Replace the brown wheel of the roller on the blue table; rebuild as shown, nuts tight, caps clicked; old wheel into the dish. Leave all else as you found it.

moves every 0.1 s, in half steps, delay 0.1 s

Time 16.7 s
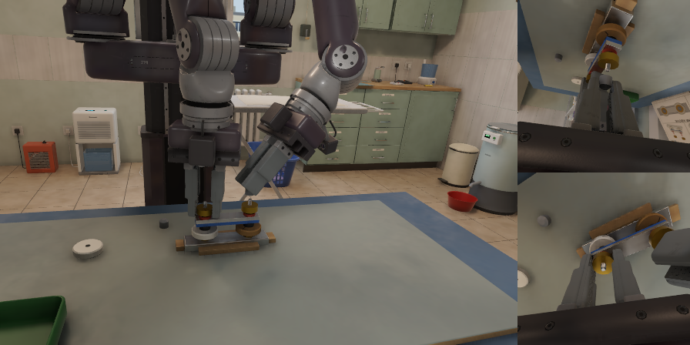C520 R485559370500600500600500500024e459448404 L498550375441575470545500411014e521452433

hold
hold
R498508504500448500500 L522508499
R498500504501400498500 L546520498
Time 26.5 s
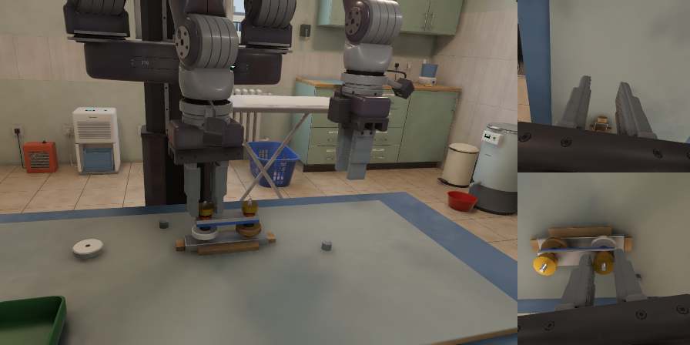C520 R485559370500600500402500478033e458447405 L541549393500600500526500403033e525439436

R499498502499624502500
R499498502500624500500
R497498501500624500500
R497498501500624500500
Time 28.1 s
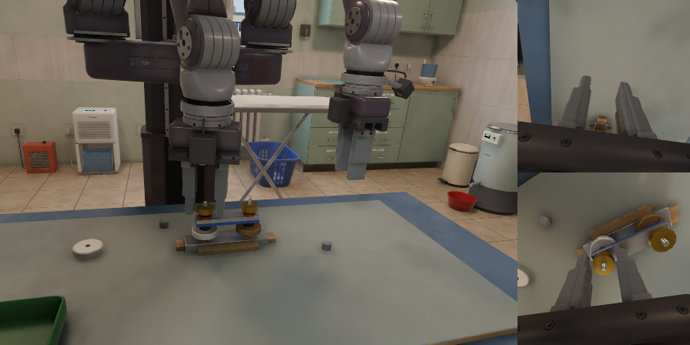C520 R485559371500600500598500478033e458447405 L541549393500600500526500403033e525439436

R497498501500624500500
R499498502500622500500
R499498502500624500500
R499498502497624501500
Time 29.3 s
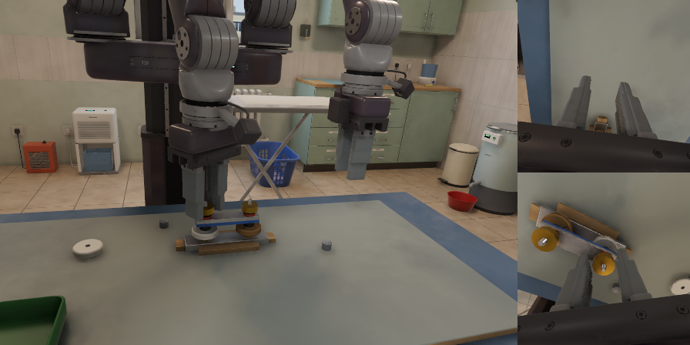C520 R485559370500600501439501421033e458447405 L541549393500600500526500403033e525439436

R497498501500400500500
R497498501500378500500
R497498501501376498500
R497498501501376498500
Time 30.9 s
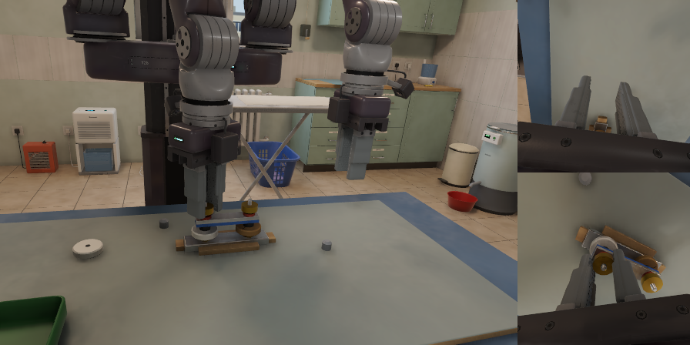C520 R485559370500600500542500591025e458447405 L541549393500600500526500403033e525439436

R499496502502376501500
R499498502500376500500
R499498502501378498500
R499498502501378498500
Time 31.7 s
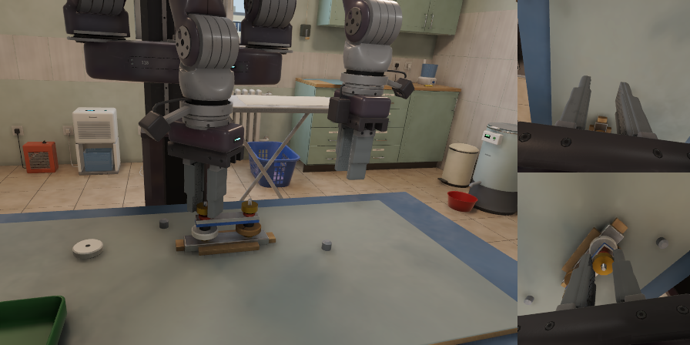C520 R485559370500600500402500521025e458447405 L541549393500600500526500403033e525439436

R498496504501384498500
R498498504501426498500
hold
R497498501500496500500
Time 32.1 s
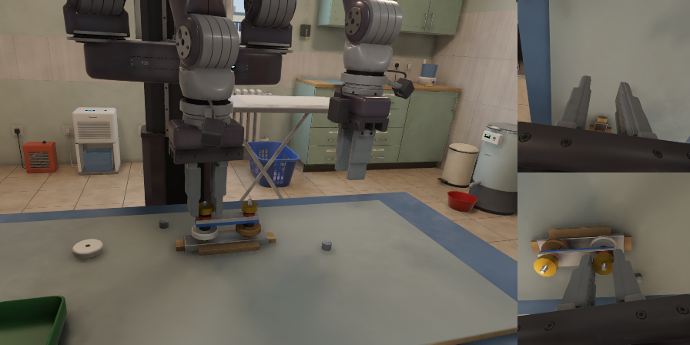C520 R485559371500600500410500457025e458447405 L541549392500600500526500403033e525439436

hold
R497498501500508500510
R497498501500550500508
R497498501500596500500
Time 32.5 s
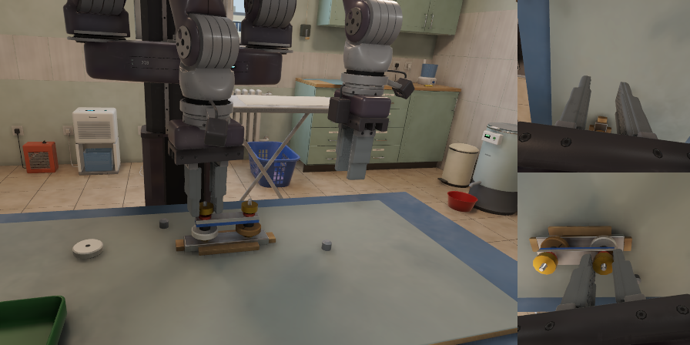C520 R485559370500600500408500462035e458447405 L541549393500600500526500403033e525439436

R499498502499618502500
R499498502499622502500
R499498502497624501500
R497498501497624501500
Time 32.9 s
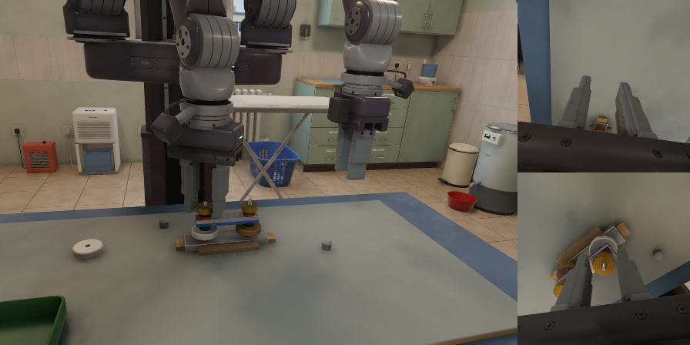C520 R485559370500600500410500543033e458447405 L541549393500600500526500403033e525439436

R498498504500624500500
R497498503500624500500
R497498501500624500500
R499498502500624500500
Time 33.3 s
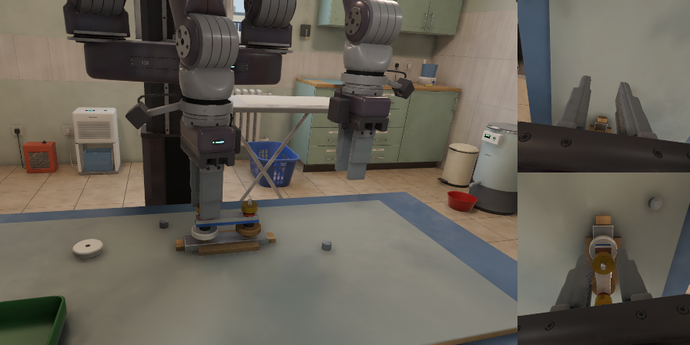C520 R484558371500600500477500597033e458447405 L541549393500600500526500403033e525439436

R499498502499624502500
R499498502499624502500
R497498501500624500500
R497498501498624499500
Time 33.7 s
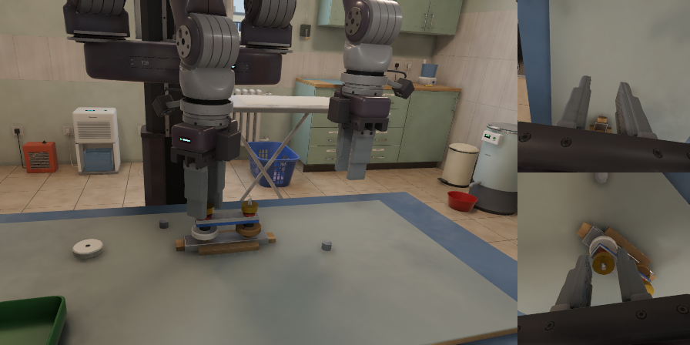C520 R485558371500600500562500579033e458447405 L541549393500600500526500403033e525439436

R497498501500624500500
R499498502500624500500
R499498502500622500500
R498498504499622502500
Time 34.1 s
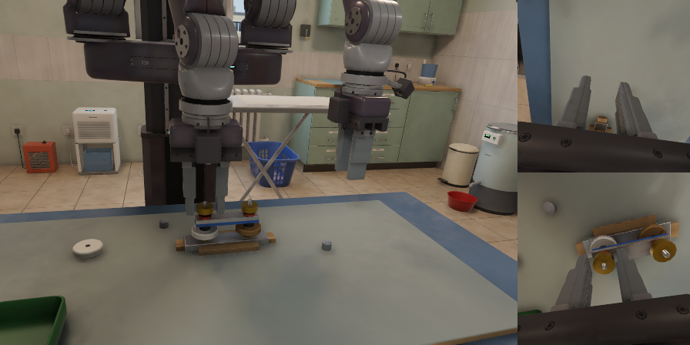C520 R485558370500600500600500501033e458447405 L541549393500600500526500403033e525439436

R497498503499624502500
R497498501497624501500
R497498501498624499500
R499500502498624499500
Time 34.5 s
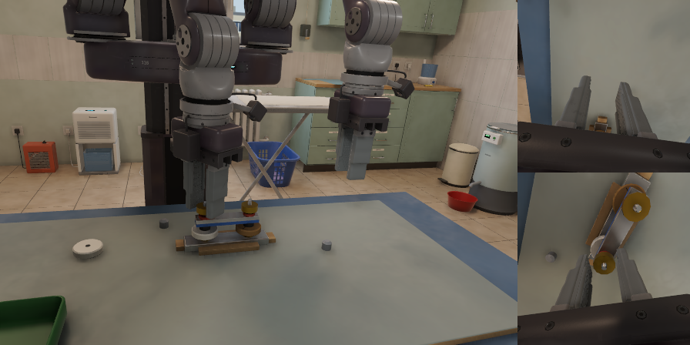C520 R485558370500600500563500423033e458447405 L541549393500600500526500403033e525439436

R499500502500624500500
R499498502500622500500
R497498501499624502500
R497498501497616501500
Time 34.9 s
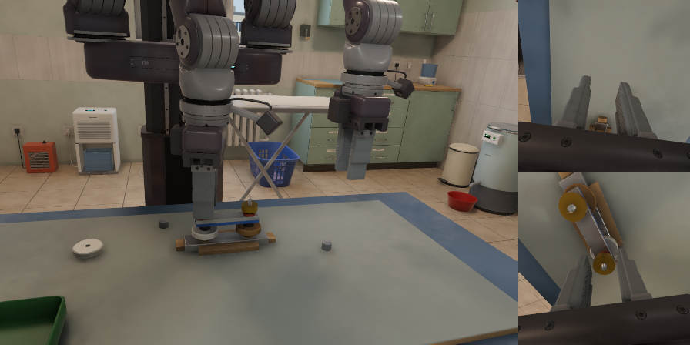C520 R485558371500600500479500402033e458447405 L541549393500600500526500403033e525439436

R499498502498572499500
R499498502500530500500
R497498501
hold
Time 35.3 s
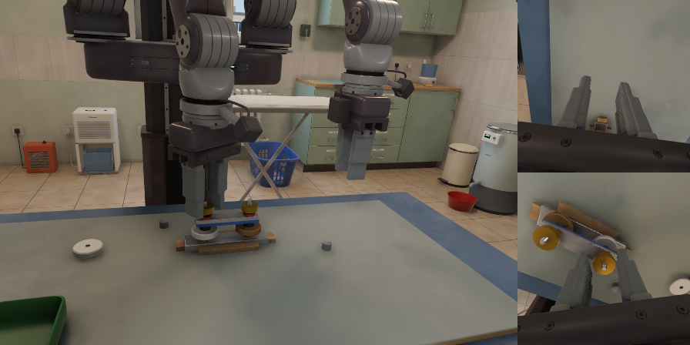C520 R485558371500600500439500421033e458447405 L541549393500600500526500403033e525439436

R497498501498490499488
R499498502500448500500
R498498504500404500500
R499498502501382498500
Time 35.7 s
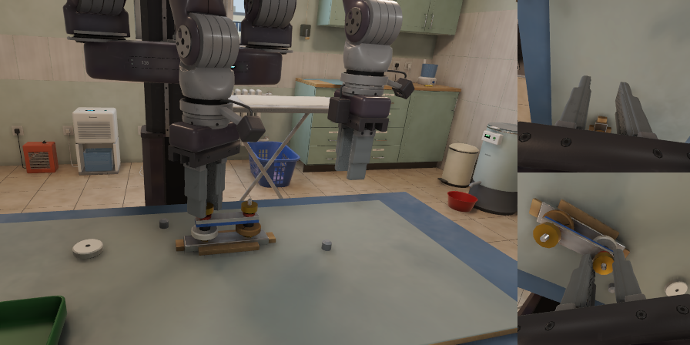C520 R485558370499600500459500409025e458447405 L541549393500600500526500403033e525439436

R499498502501378498500
R499498502503376499500
R499498502503374499500
R499498502501376498500
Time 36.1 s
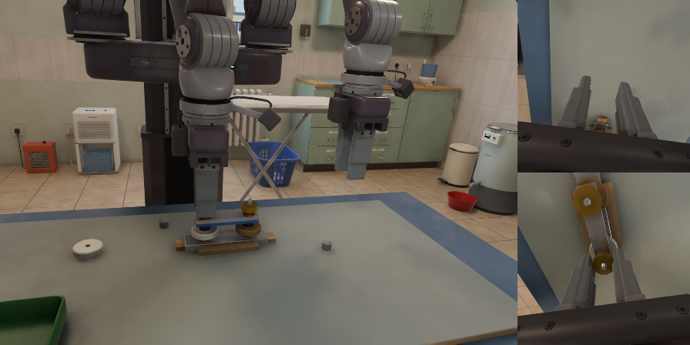C520 R485558370500600500545500411025e458447405 L541549393500600500526500403033e525439436

R498498504500376500500
R499498502500376500500
R497498501502376501500
R497498501502376501500
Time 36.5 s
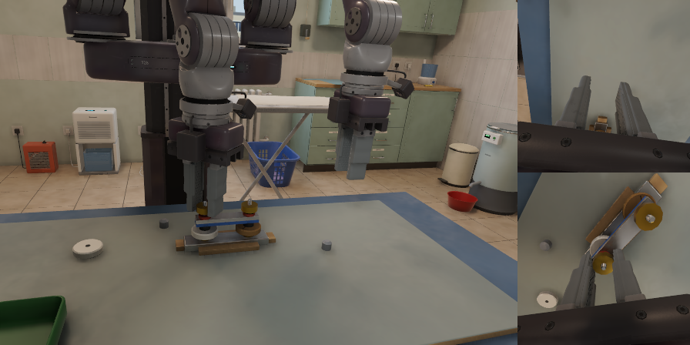C520 R485558371500600500598500480025e458447405 L541549393500600500526500403033e525439436

R497498501503376499500
R499498502501376498500
R499498502500376500500
R499498502500376500500
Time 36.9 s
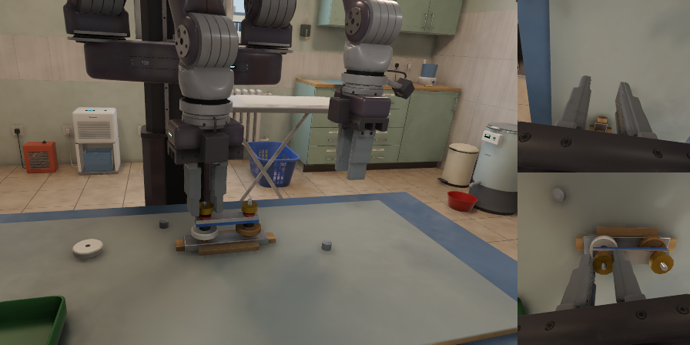C520 R485558370500600500577500564025e458447405 L541549393500600500526500403033e525439436

R497498501501378498500
R497498501501376498500
R497498501500376500500
R497498501500376500500
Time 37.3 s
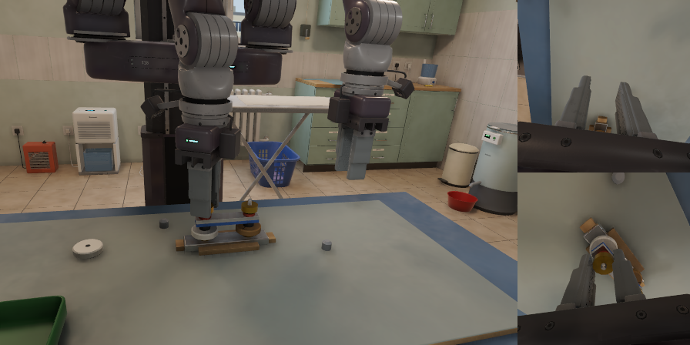C520 R485558370500600500498500600025e458447405 L541549393500600500526500403033e525439436

R497498501500378500500
R499498502500376500500
R499498502500376500500
R497498501501376498500
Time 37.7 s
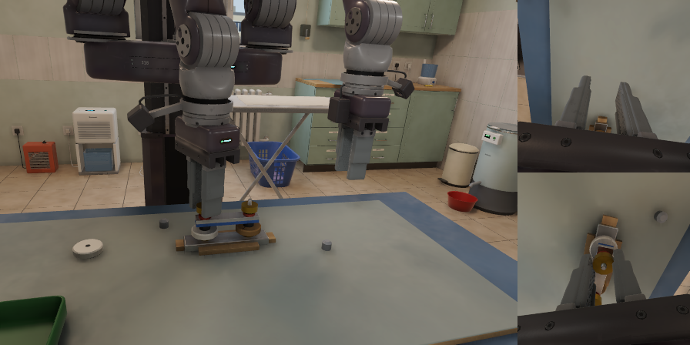C520 R485558370500600500421500562025e458447405 L541549393500600500526500403033e525439436

R497498501501376498500
R497498503500376500500
R497498501500384500500
R497498501500426500500
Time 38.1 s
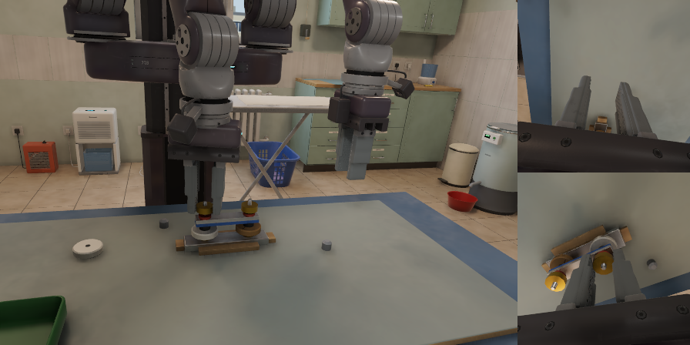C520 R485558371500600500403500477025e458447405 L541549393500600500526500403033e525439436

R497498501500472500500
hold
hold
R497498501500550500510
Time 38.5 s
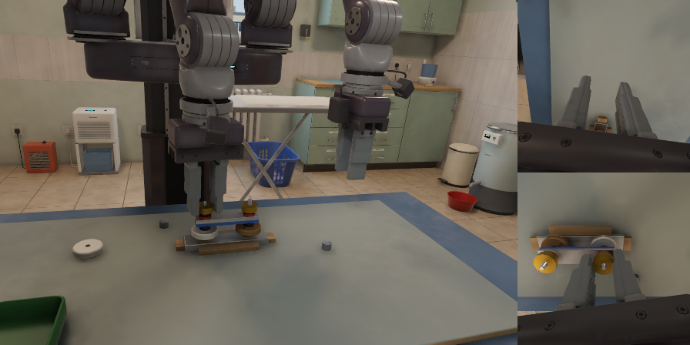C520 R485558371500600500410500456025e458447405 L541549393500600500526500403033e525439436

R497498501500600500508
R499498502500624500500
R499498502499622502500
R499498502499624502500
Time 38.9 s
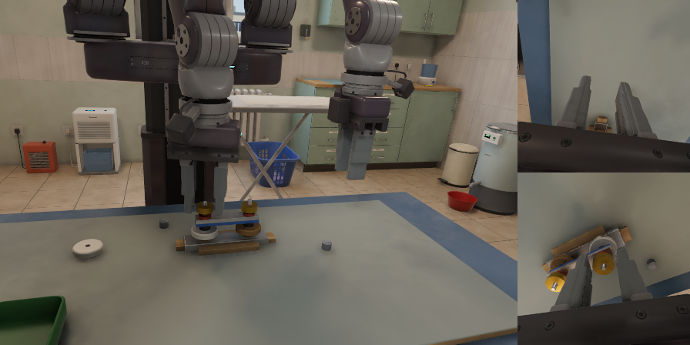C520 R485558370500600500403500523033e458447405 L541549393500600500526500403033e525439436

R499500502499624502500
R497500503500624500500
R497498503498622499500
R497498501497624501500
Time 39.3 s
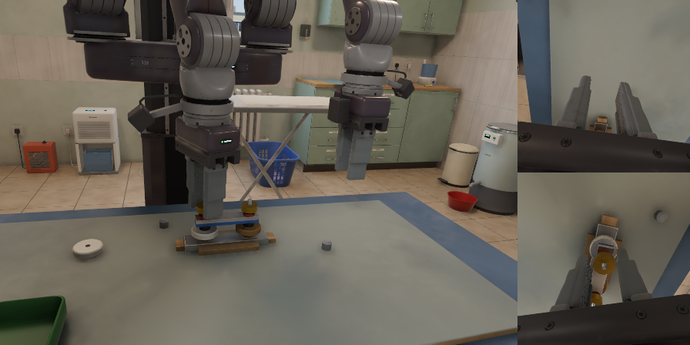C520 R484558371500600500456500590033e458447405 L541549393500600500526500403033e525439436

R499498502499624502500
R499498502500624500500
R497498501500622500500
R497498501500624500500
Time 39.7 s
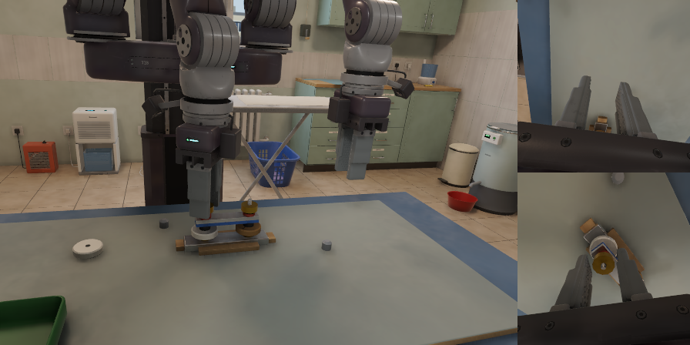C520 R485558371500600500543500590033e458447405 L541549393500600500526500403033e525439436

R499498502500624500500
R499498502500624500500
R499498502500624500500
R497498501499624502500
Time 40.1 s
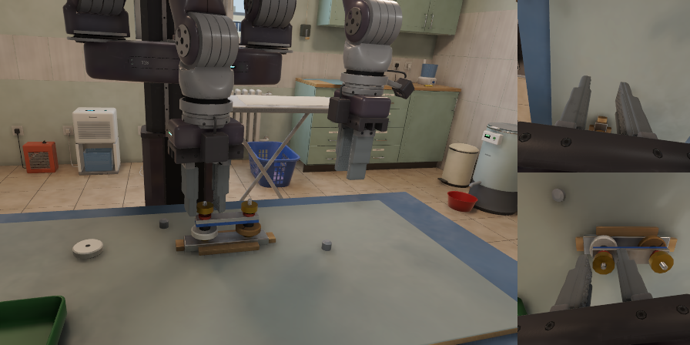C520 R485558370500600500597500523033e458447405 L541549393500600500526500403033e525439436

R497498501499624502500
R499500502498624499500
R499500502498624499500
R497498503500622500500
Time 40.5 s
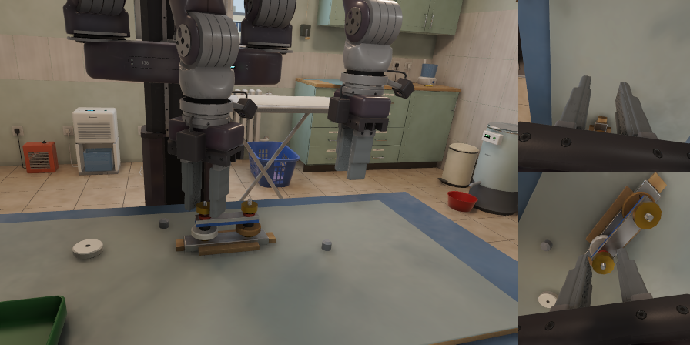C520 R485558370500600500579500438033e458447405 L541549393500600500526500403033e525439436

R497498501499622502500
R497498501499622502500
R499498502497624501500
R499498502498624499500
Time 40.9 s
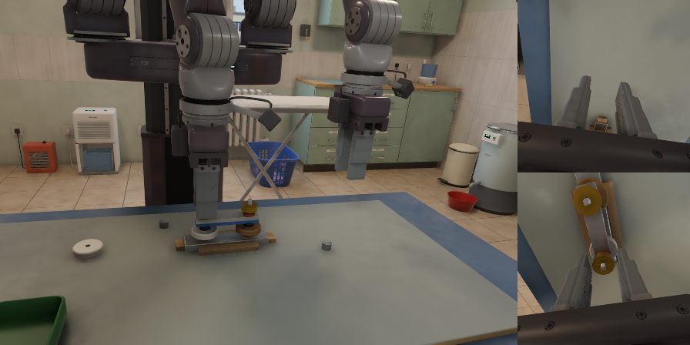C520 R484558370500600500502500400033e458447405 L541549393500600500526500403033e525439436

R499498502498616499500
R497498501500576500500
hold
R497498501500504500500
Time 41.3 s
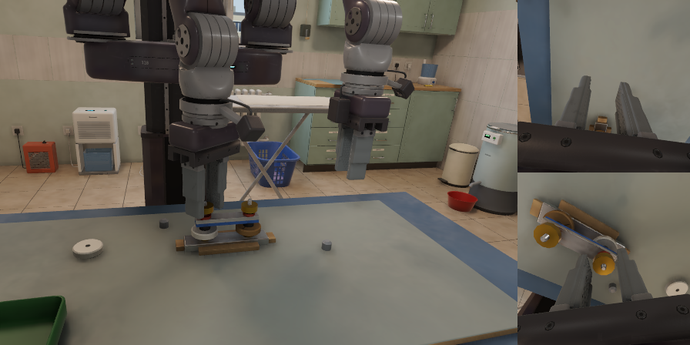C520 R485558370500600500439500421033e458447405 L541549393500600500526500403033e525439436

hold
R498498504500492500488
R499498502500450500500
R499498502500404500500
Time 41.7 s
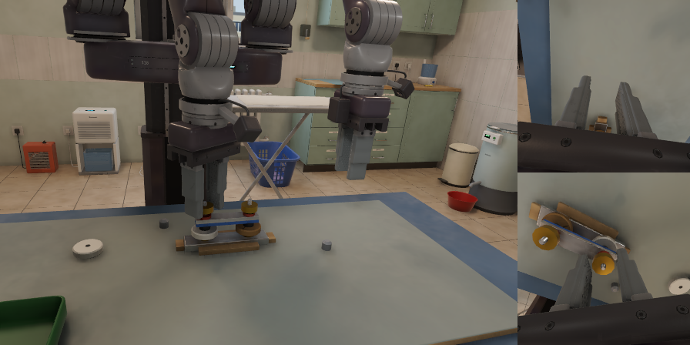C520 R485558371500600500444500417033e458447405 L541549393500600500526500403033e525439436

R497498501500382500500
R497498501501376498500
R497498501501376498500
R497498501501376498500
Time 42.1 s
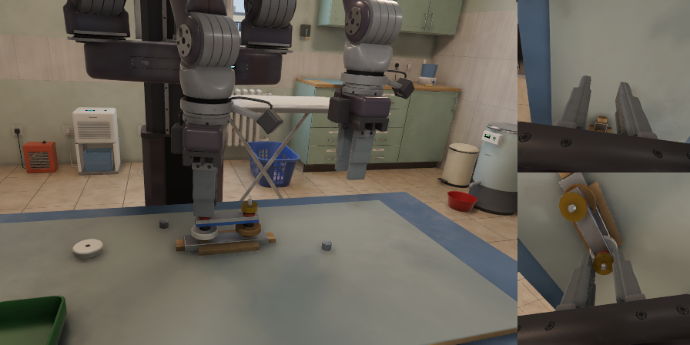C520 R485558371500600500525500403025e458447405 L541549393500600500526500403033e525439436

R497498501500376500495
R497498501500376500500
R497498501502376501500
R497498501502376501500
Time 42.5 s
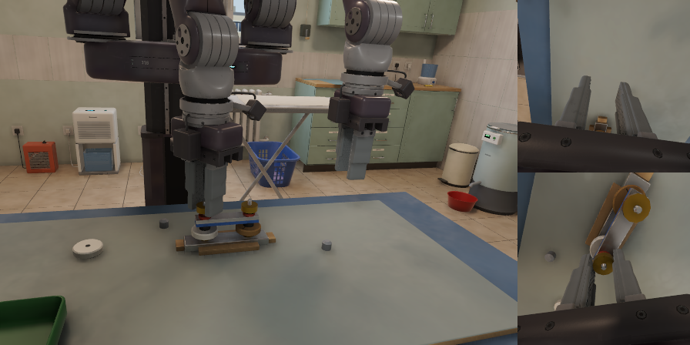C520 R485558371500600500591500458025e458446405 L541549393500600500526500403033e525439436

R497498501500376500500
R497500501500376500500
R497500501500376500500
R499500502502376501500
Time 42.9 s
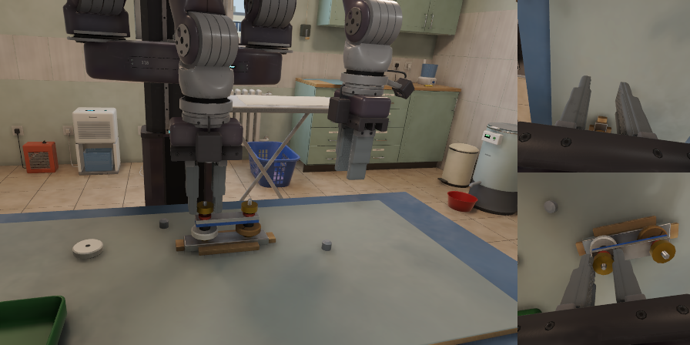C520 R485558371500600500589500545025e458446405 L541549393500600500526500403033e525439436

R499500502502376501500
R499498502501378498500
R499500502501376498500
R499500502501376498500
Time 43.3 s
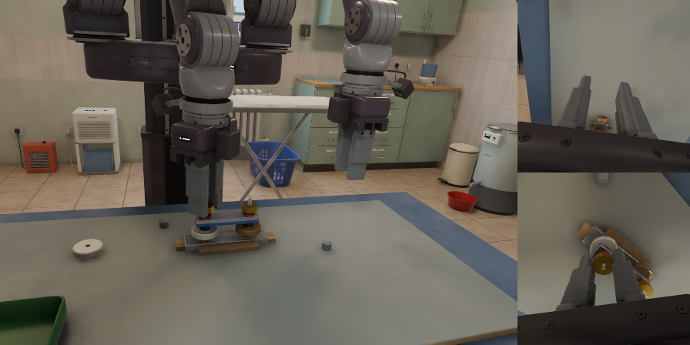C520 R484558370500600500521500598025e458446405 L541549392500600500526500403033e525439436

R499500502500376500500
R499500502500378500500
R499500502500378500500
R499500502503376499500
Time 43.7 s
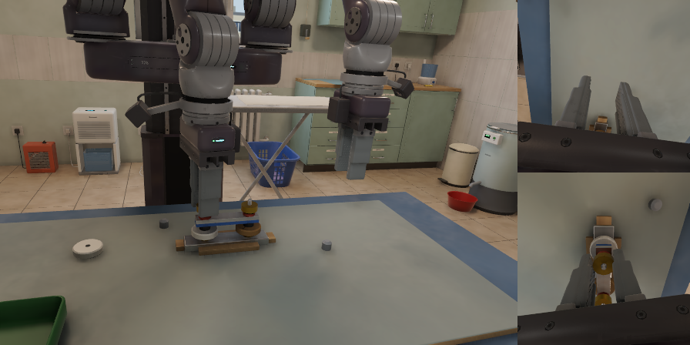C520 R484558370500600500437500578025e458446405 L541549393500600500526500403033e525439436

R499500502503376499500
R499498502500376500500
R498500504500376500500
R498498504501384498500
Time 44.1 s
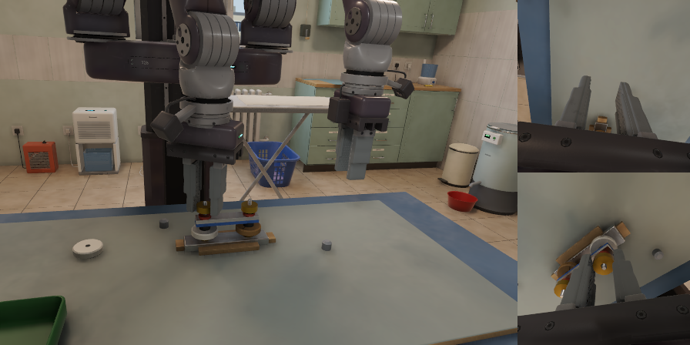C520 R485558370500600500400500499025e458446405 L541549392500600500526500403033e525439436

R497496501501426498500
R497494501500472500500
hold
R499496502500500500500
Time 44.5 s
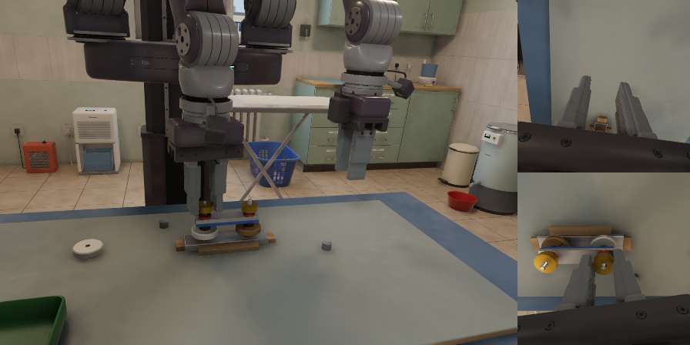C520 R485558370500600500410500456025e458446405 L541549393500600500526500403033e525439436

hold
hold
R497488501
R497478501
R497472501
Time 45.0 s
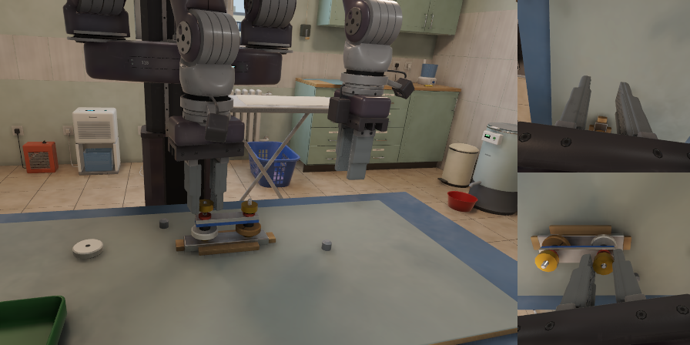C520 R485556370500600500410500456025e457444406 L541549392500600500526500403033e525439436

R497476503
hold
R499494502
hold
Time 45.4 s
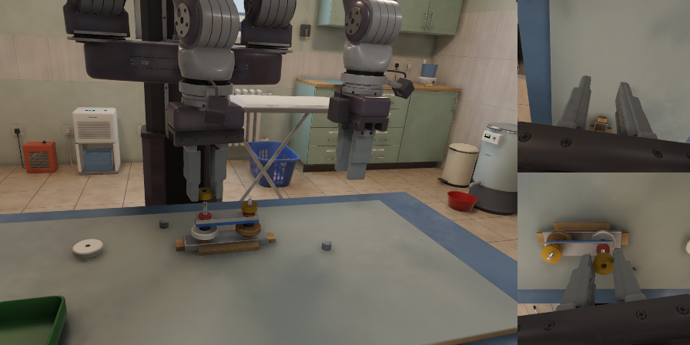C520 R484553371500600500410500457025e457442406 L541549393500600500526500403033e525439436

hold
R498490504500542500500
R496484509500582500500
R492490523500602500500
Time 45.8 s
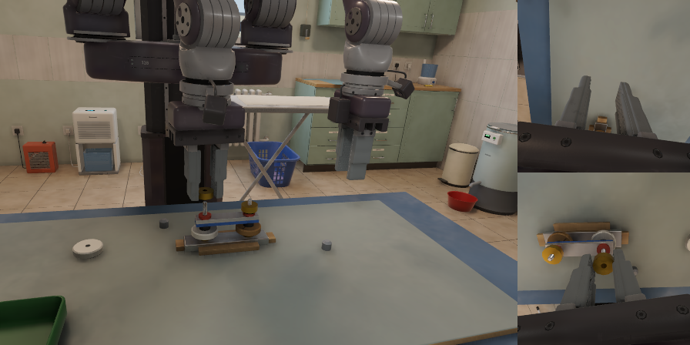C520 R485551371500600500403500475025e456441407 L541549392500600500526500403033e525439436

R490506535500602500500
R486522544499604502500
R485532546499604502500
R486542544499604502500
